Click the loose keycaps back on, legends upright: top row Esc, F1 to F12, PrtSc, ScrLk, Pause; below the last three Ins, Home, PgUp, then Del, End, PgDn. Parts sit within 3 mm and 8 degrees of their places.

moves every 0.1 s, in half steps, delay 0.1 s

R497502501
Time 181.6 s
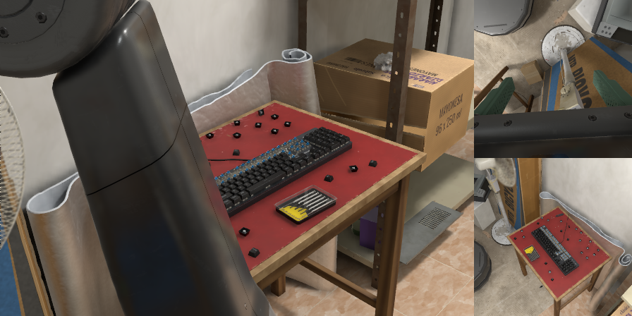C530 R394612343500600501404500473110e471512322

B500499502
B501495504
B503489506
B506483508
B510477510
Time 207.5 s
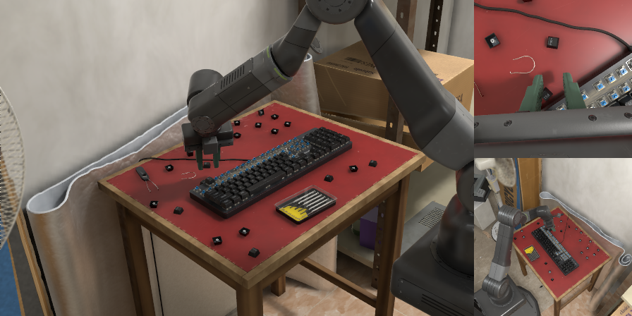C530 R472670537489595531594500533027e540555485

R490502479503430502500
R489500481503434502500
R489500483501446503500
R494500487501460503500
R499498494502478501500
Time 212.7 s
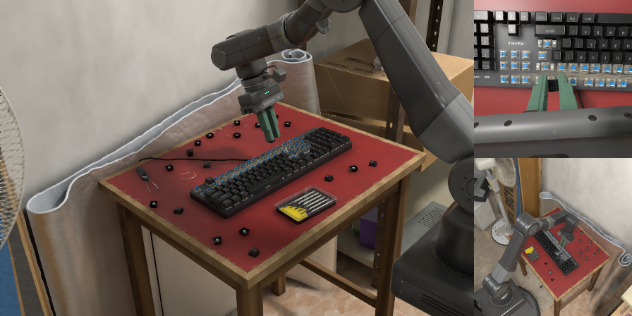C530 R514665557525593475430500429014e548559512

R504506501
hold
hold
hold
R501502498
R501506498
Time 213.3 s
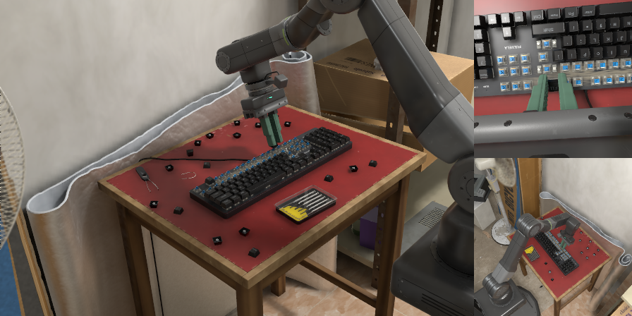C530 R515667557524593474427500432014e549560512

R501510498502502501500
R501510498
R503508499
R503506499
hold
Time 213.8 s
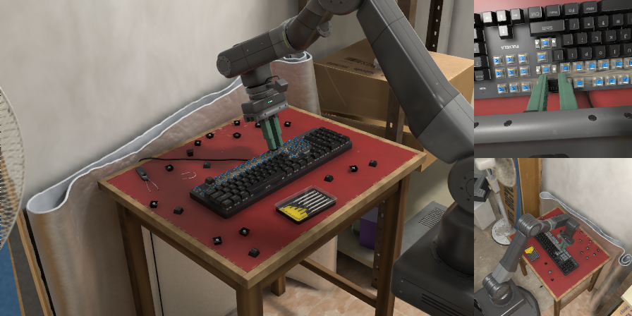C530 R515670557524594474426500433014e548560513

hold
hold
R501500498500500500510
R501500498500500500504
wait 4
R500496500
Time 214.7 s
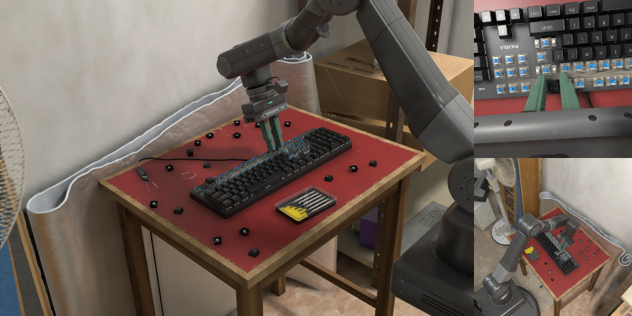C530 R515670557524594474426500433018e548561513

R500492500
R501488498
R503488499
R501490498
hold
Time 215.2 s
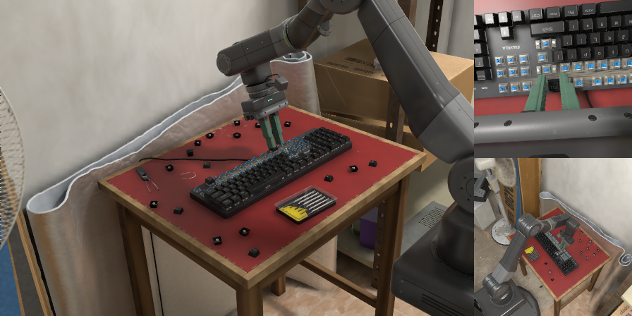C530 R515668557524594474426500433018e548560512

hold
hold
R503498499500500500482
hold
hold
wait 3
